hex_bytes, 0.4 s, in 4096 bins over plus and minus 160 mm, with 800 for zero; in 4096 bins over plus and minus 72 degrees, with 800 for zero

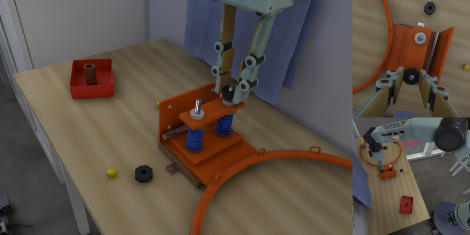R 128 301 492, 0 100 0, -67 0 74, 34. Camera 465, 3 62 78, 100 -5 0

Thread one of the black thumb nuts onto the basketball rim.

801805804802802BE8D6B
